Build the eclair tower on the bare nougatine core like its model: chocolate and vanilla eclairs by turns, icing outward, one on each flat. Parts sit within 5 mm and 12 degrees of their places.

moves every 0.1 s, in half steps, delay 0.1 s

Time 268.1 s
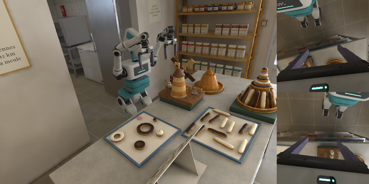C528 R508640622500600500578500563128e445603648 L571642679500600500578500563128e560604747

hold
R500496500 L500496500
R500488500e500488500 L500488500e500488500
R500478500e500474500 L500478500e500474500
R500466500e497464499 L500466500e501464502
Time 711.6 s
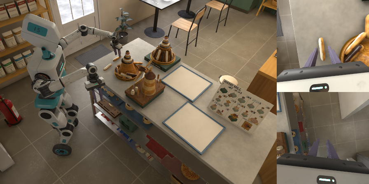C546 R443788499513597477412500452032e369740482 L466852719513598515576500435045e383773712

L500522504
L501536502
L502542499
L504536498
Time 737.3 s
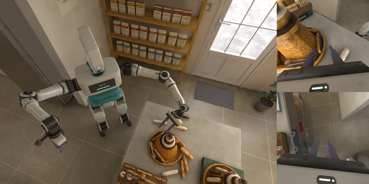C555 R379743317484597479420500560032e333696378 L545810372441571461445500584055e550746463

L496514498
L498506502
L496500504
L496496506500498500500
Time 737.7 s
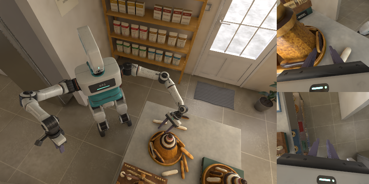C555 R379743317484597479420500560032e333696378 L544813372441571461445500583056e550747463

L494492506500496500500
L492490506500494500500
L492488506500492502500
L492488508500492502500
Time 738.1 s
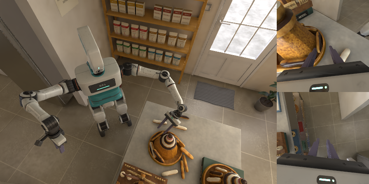C555 R379743317484597479420500561032e333696378 L543812373443571458441500581056e551745468

L493488510500490500500
L489492513500488500500
L487496515502486502500
L487500515502484502500
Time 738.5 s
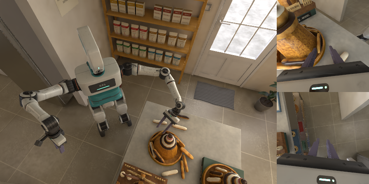C555 R379743317484597479420500561032e333696378 L541809374447571453435501576056e552744475

L486500509500484500500
L487502511502488500500
L489504511502490502500
L498498502
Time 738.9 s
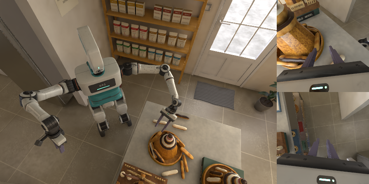C555 R379743317484597479420500560032e333696378 L539809376452571448427501568055e553743483

L506492498
L512478497500500500500
L512466501
L510458507
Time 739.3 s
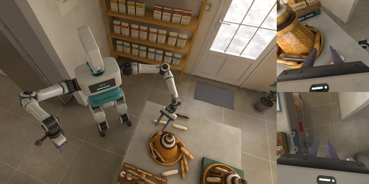C555 R379743317484597479420500561032e333696378 L540806376453571447425500567055e553742483

L507460510
L504476506
L502492502
hold
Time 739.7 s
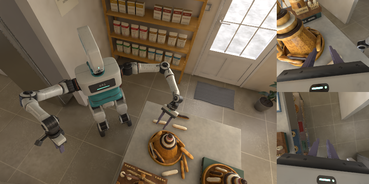C555 R379743317484597479420500561032e333696378 L542799378453571447425500567055e553741485

hold
hold
L499494486501504490482e501488484
Re498496502 L499488472503510480500e500482468
L496484464503514474500e500482456
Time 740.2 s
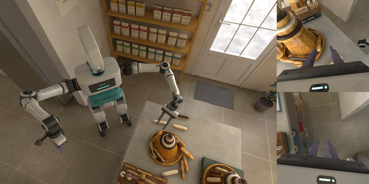C555 R379743317484597479420500561032e333695378 L542798375456574449428505569055e553738481

L498488466503512472500e498480462
L499504474501508480500e498488470
L497522484
L498522492
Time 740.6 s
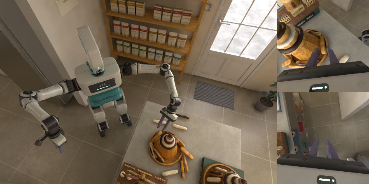C555 R379743317484597479420500560032e333695378 L541799369464581453434514574037e552736475

L500508498500500500500
hold
L500500500
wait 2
L502504502494500506500
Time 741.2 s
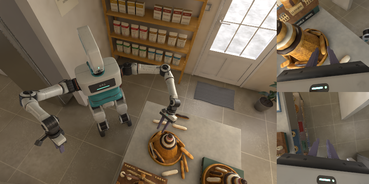C555 R379743317484597479420500560032e333695378 L541800369464581453434514574037e552737474

L502508502489500513500
L504508502487502517500
L504508502487502515500
L502510500492500508500
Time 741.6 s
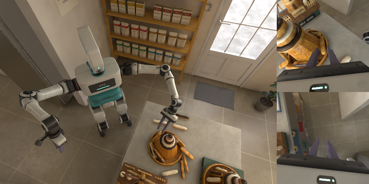C555 R379743317484597479420500560032e333695378 L541801369456573448434513574037e553741477

L498512498496500504500
L496518494
L496522492500500500500
L496522492
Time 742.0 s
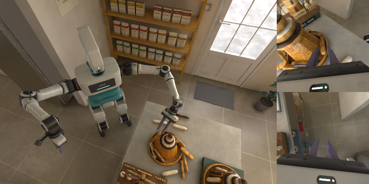C555 R379743317484597479420500561032e333695378 L541805368454570446433513573037e553742476

L498520492
L498514494
L498510496500500500496
L498506498
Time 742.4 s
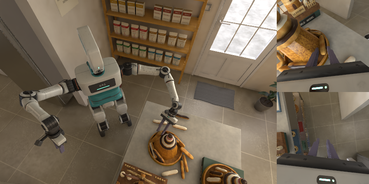C555 R379743317484597479420500561032e333695378 L540808367454570446433513573037e552744474

L500504498
L500502500
L500500500500500500496
hold
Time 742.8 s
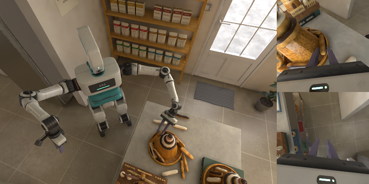C555 R379743317484597479420500560032e333695378 L540809367454570446433513573029e552744474

L500500500500500500496
hold
L500500500500500500496
hold
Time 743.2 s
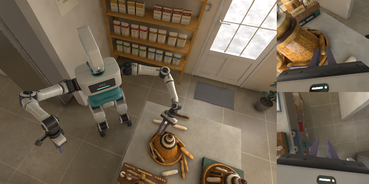C555 R379743317484597479420500560032e333695378 L540809367454570446433513573025e552744474

L500500500502500498496
L500496500504500496500
L500490500506500494496
L498486502510498491500
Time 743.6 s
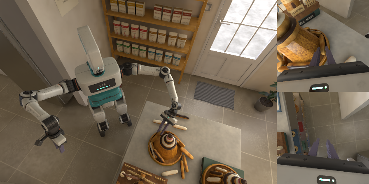C555 R379743317484597479420500560032e333695378 L540809367456572447434513574022e552743474

L498482502513498487500
L500478504515498485496
L502478508515496485500
L507476512515494485500
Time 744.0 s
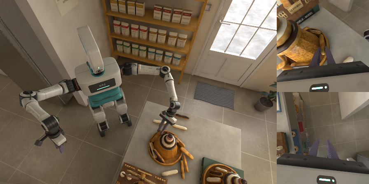C555 R379743317484597479420500561032e333695378 L540805368464581454434512574021e552738472

L509476518515494485500
L511476521513492487500
L513478527511490489500
L516482533508490494500
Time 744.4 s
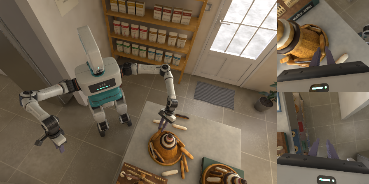C555 R379743317484597479420500561032e333695378 L542799372475589461431512571021e552733473

L518486535504492498500
L518488531502494500500
L515492525500496500500
L509496514
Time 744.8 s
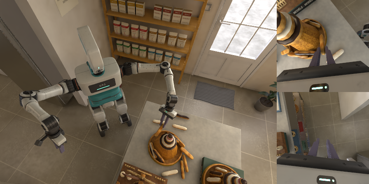C555 R379743317484597479420500560032e333695378 L546796379480590462427512567021e553733480

hold
hold
hold
hold
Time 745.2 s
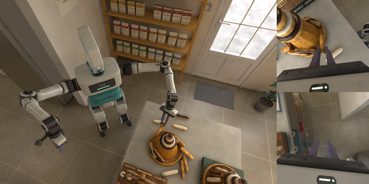C555 R379743317484597479420500561032e333695378 L547796380480590462427512567021e553733480

L500482502e498486502
L496466502502498502500e498482500
L482462507513494509500
L467474512523488523500
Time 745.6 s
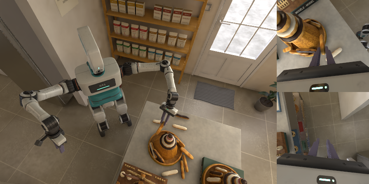C555 R379743317484597479420500560032e334695378 L545791381478591465425507566021e552730479

L451500517532482534500
L437524519536480542500
L425534518539478548500
L421530512537478548500
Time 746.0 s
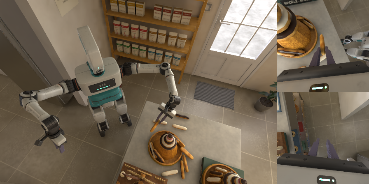C555 R379743317484597479420500560032e334695378 L532794384454587484420467550021e551731470

L427516512532480546500
L439506513526484543500
L460516510518488531500
L478534507509494518500
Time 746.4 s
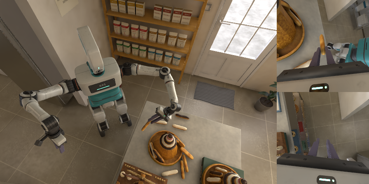C555 R379743317484597479420500560032e334695378 L519797387431572493430436531021e551736464

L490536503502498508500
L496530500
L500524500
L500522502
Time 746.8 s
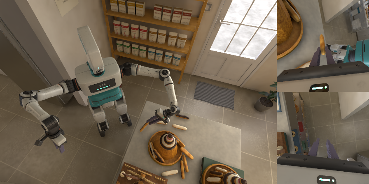C555 R379743317484597479420500560032e334695378 L518804387429570493432433530021e551739463

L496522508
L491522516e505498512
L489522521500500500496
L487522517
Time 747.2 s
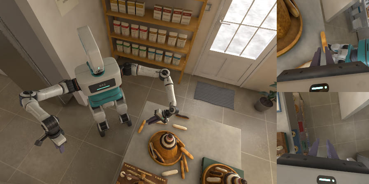C555 R379743317484597479420500560032e333695378 L516809390429570493432433530018e551740465

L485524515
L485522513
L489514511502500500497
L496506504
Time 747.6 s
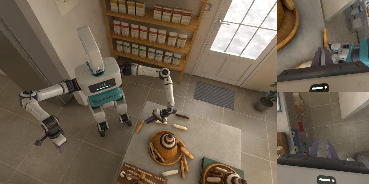C555 R379743317484597479420500560032e333695378 L513813393429570494432433529011e552741467

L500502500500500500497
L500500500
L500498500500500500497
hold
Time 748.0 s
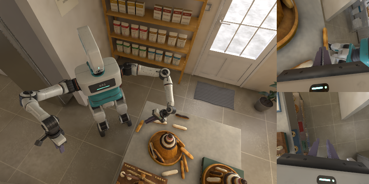C555 R379743317484597479420500561032e333695378 L513813393429570494432433529000e552741468

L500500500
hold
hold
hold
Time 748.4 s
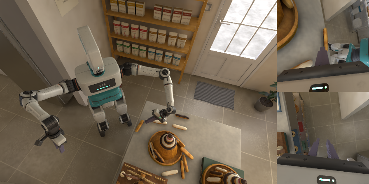C555 R379743317484597479420500560032e333695378 L513813393429570494432433529000e552741468

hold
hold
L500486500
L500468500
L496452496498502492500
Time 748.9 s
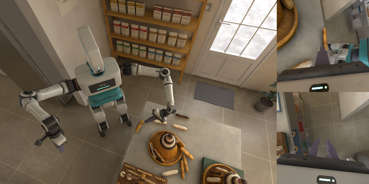C555 R379743317484597479420500560032e333695378 L513810393429570494432433529000e552740468

L488450493495504484540
L477476485490506466540
L467508478485508451540
L461508472481510447540
